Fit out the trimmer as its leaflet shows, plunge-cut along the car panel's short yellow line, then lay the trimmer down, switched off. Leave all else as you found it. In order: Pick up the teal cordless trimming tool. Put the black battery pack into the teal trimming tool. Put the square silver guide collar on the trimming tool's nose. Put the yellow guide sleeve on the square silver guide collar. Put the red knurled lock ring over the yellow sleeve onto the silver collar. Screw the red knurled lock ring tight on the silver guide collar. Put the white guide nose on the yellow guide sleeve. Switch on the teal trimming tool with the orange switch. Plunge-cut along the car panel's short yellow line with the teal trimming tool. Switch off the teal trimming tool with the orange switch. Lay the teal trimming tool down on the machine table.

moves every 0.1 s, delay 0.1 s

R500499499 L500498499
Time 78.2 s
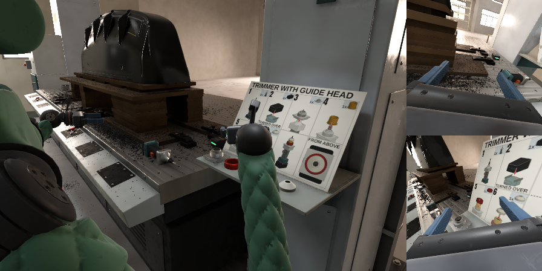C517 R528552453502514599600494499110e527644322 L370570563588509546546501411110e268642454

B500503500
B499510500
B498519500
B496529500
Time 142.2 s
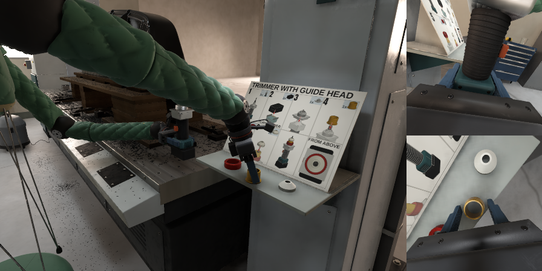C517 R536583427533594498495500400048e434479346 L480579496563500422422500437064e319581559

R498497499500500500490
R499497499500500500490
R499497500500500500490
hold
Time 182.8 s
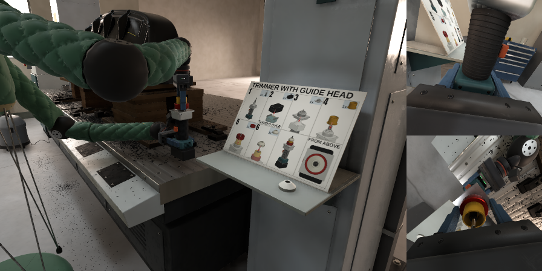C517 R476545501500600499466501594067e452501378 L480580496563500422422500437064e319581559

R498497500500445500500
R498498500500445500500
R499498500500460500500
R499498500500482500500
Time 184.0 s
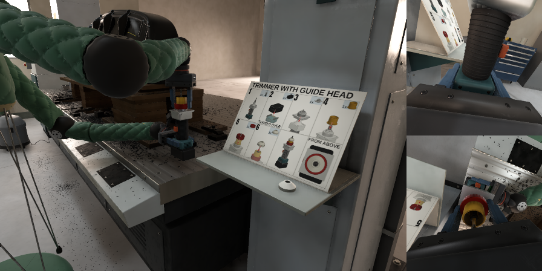C517 R476545502501600499406501535057e453499378 L480580497563500422422500437064e319581559

R498498500500551500500
R498498500500554500500
R498498500500554500500
R498498500500556500500
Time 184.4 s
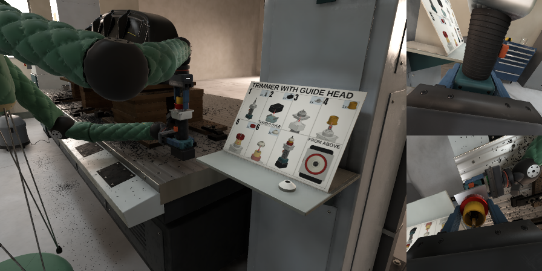C517 R476545501500600499455501589057e453500379 L480580496563500422422500437064e319581559

R498498500500555500500
R498498500500555499500
R498498500500554499500
R498498500500555500500
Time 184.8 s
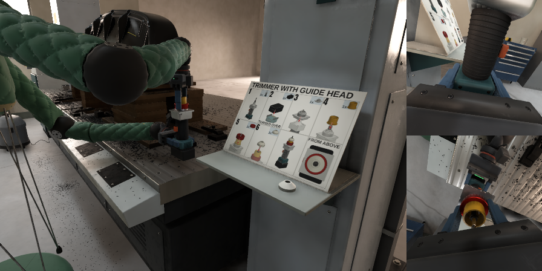C517 R475545501500600499535501594057e452502379 L480580496563500422422500437064e319581559

R498498501500555500500
R498498501500556500500
R498499500500555499500
R499498500500555499500
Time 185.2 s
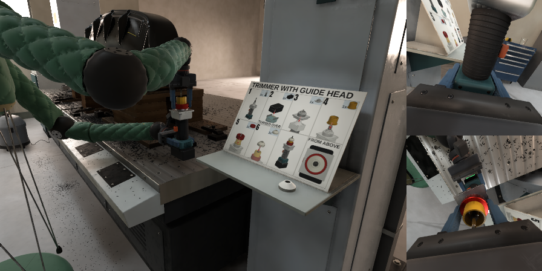C517 R475545502499600500592501538057e452505379 L479580497563499422422500437064e319581559

R499498500500555500500
R498498500500556500500
R498498500500555499500
R498498500500555499500
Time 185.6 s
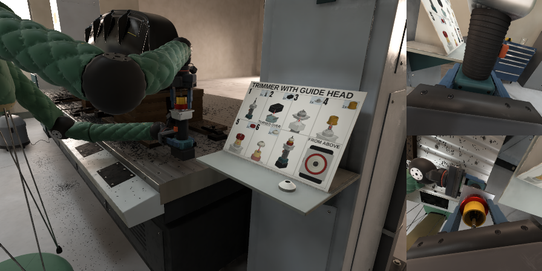C517 R475545501499600501591501458057e451507379 L480580496563500422422500437064e319581559

R498498500499548499500
R498498500499537500500
R499498500500530500500
R499498500500528500500
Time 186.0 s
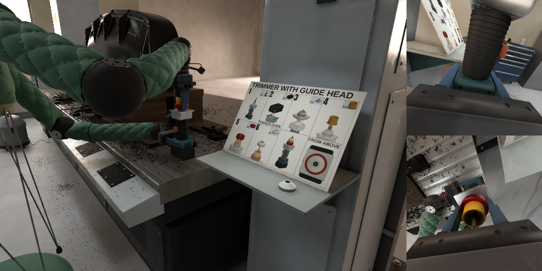C517 R475545502500600501547501412057e450509379 L479580496563499422422500437064e319581558

R498498500499528499500
R498498500499529499500
R499498500500528500500
R499498500500529500500
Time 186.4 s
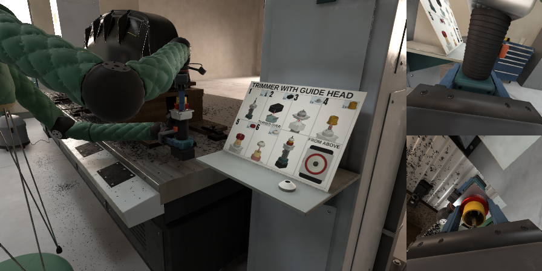C517 R476545501501600500508500400058e450511380 L479580496562500421421500438064e319581559

R498498500500524500500
R498498501500516500500
R498498501500511500500
R498498500500499500500 L498496500500500500500
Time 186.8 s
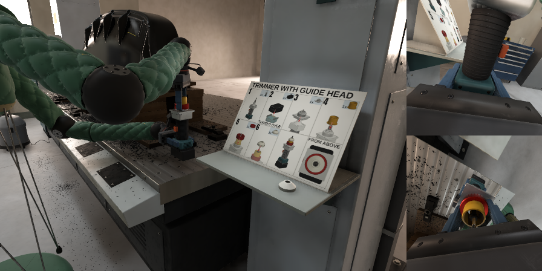C517 R475545502500600500478500402056e450513381 L479580496561500421421499439064e320580559

hold
hold
hold
hold
R499498500500499500519
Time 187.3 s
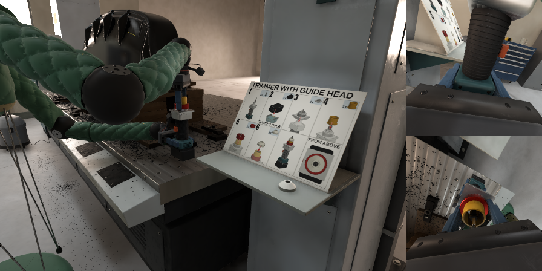C517 R475545501500600500480500402056e449513380 L479580496563500422422499437064e319581559

hold
hold
hold
hold
